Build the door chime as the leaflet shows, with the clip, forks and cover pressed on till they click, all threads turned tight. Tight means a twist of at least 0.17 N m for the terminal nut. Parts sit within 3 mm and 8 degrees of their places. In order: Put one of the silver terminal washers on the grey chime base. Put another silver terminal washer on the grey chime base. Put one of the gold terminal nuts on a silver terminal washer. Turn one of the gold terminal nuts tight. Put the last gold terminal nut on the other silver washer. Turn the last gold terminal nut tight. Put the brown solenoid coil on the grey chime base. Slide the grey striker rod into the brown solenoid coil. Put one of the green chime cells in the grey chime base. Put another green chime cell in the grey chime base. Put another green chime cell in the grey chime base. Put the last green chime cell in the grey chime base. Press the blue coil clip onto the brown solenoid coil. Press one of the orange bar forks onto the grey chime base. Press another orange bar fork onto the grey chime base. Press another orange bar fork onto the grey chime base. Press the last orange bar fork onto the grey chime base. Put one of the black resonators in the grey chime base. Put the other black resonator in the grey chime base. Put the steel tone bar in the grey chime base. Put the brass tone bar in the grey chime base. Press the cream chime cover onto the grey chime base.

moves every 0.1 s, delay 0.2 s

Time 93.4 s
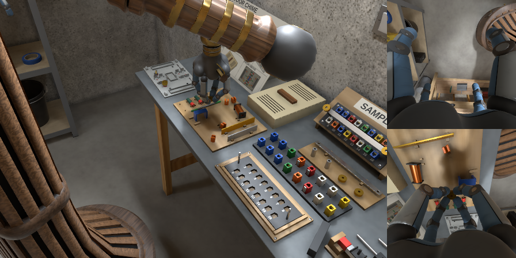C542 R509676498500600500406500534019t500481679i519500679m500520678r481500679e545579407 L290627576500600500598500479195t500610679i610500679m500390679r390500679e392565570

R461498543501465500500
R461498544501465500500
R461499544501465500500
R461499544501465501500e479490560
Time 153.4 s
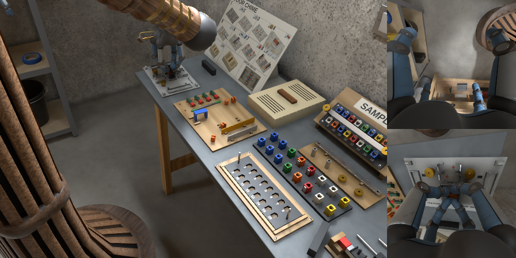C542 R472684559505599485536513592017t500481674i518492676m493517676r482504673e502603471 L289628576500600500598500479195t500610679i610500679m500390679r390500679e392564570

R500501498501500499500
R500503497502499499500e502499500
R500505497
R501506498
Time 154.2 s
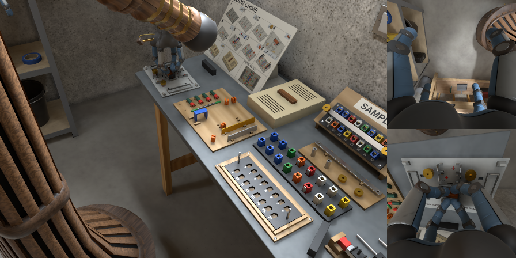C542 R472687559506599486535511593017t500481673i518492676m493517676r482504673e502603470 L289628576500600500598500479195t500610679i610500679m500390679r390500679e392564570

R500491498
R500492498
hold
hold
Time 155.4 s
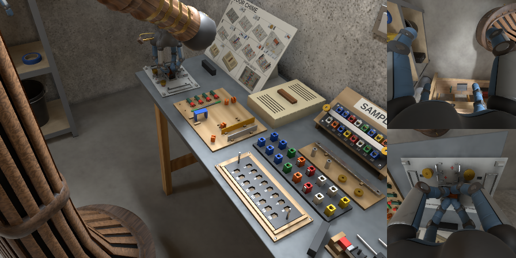C542 R472687559505599485535512593017t500481673i518492676m493517676r482504673e501603471 L289628576500600500598500479195t500610679i610500679m500390679r390500679e392564570

hold
R500495498
R500491498
R500492499
hold
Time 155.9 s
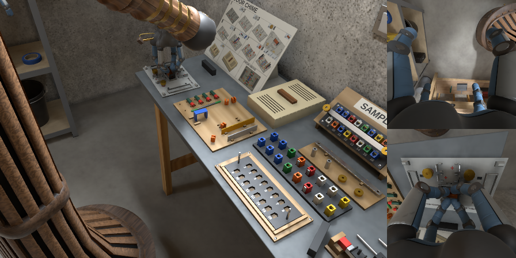C542 R472686559505599485535512593016t500481673i518492676m493517676r482504673e502603471 L289628576500600500598500479195t500610679i610500679m500390679r390500679e392565570

hold
hold
R501499498
R502500497501501499500
R501504497
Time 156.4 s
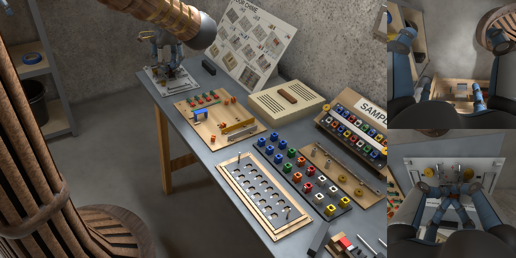C542 R472684560505599485535512593016t500481673i518492676m493517676r482504673e502603471 L289628576500600500598500479195t500610679i610500679m500390679r390500679e392564570

R500507498
R500505498
hold
hold
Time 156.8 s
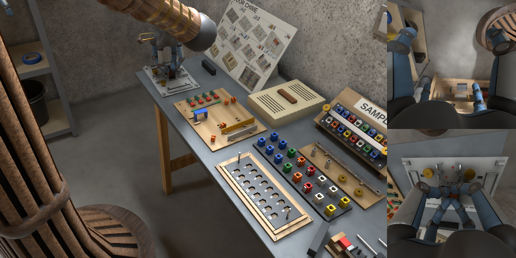C542 R472687559505599486536511593016t500481673i518492676m493517676r482504673e501604470 L289628576500600500598500479195t500610679i610500679m500390679r390500679e392564570

R501495498
R501490498
hold
R500496499
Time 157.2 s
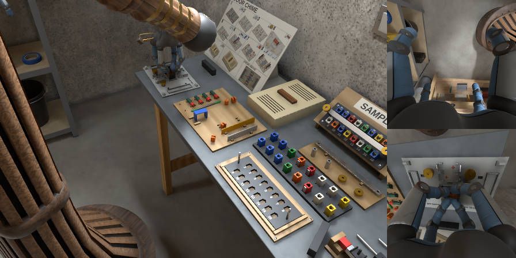C542 R472685559506599486536511593016t500481673i518492676m493517676r482504673e502603470 L289628576500600500598500479195t500610679i610500679m500390679r390500679e392565570

hold
hold
R499500498501499500500
R498501498e500498501
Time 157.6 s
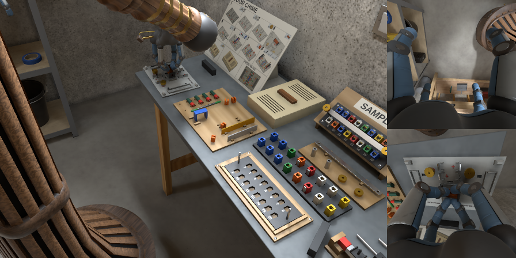C542 R472684559505599486536511593016t500481673i518492676m493517676r482504673e502603470 L289628576500600500598500479195t500610679i610500679m500390679r390500679e392565570

R499505498501499500500e499498502
R500507498
R499506498
hold
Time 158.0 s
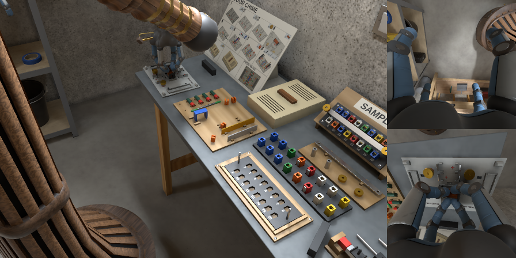C542 R472686559506599487535510593016t500481673i518492676m493517676r482504673e502603470 L289628576500600500598500479195t500610679i610500679m500390679r390500679e392564570

R500501498
hold
R500500498
R500495498
R500491498
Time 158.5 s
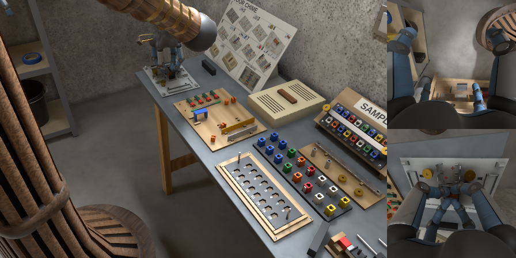C542 R472687559506599487535510593016t500481673i518492676m493517676r482504673e502603470 L289628576500600500598500479195t500610679i610500679m500390679r390500679e392564570

R500492498
hold
hold
hold
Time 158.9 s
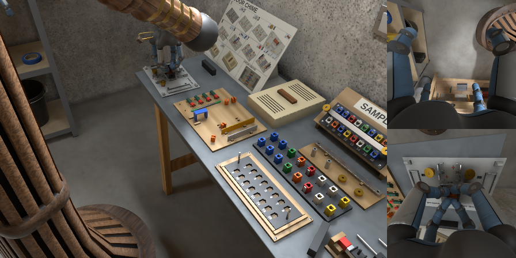C542 R472685559506599487535510593016t500481673i518492676m493517676r482504673e503603469 L289628576500600500598500479195t500610679i610500679m500390679r390500679e392564570

R501499499497501500500
R501500500493501500500
R501500500492501500500
R500499500493501500500
R500499499496501500500
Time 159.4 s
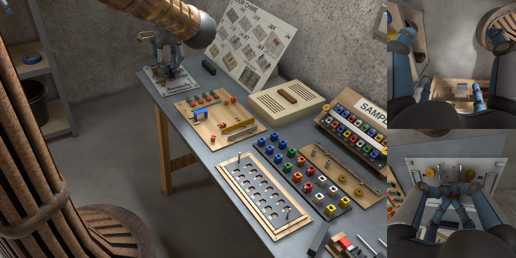C542 R472685559505598482535515592016t500481673i518492676m493517676r482504673e501602473 L289628576500600500598500479195t500610679i610500679m500390679r390500679e392564570

hold
hold
hold
R501500498500500501500
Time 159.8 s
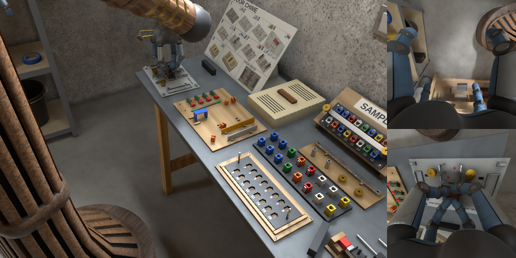C542 R472685559505597475537521591016t500481673i518492676m493517676r482504673e498600477 L289628576500600500598500479195t500610679i610500679m500390679r390500679e392564570

R501501498499500501500
R501502498
R501502499
R501503498
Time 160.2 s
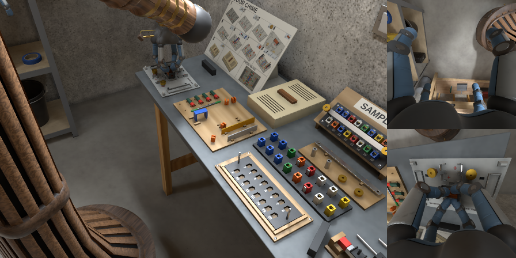C542 R472685559504597475537522590016t500481673i518492676m493517676r482504673e498600477 L289628576500600500598500479195t500610679i610500679m500390679r390500679e392564570

R501502498
R500502498
hold
hold
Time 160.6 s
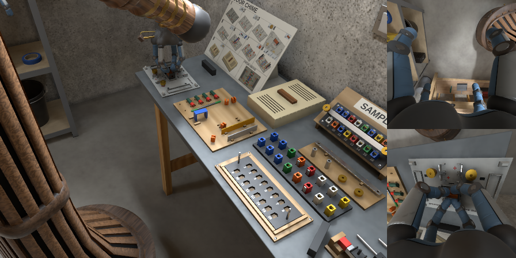C542 R472686559504597474537522590017t500481673i518492676m493517676r482504673e497600477 L289628576500600500598500479195t500610679i610500679m500390679r390500679e392564570

hold
R501500498
R501499499
R500500499
R500501499
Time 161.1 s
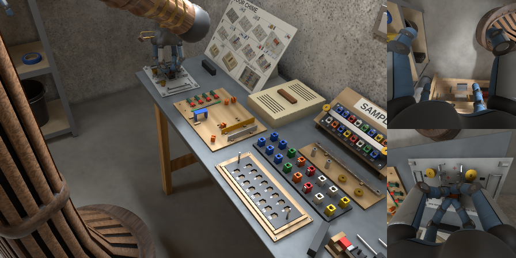C542 R472687559504597474537523590017t500481673i518492676m494517676r482505673e497600477 L289628576500600500598500479195t500610679i610500679m500390679r390500679e392564570

R500502499
R500503498
hold
hold
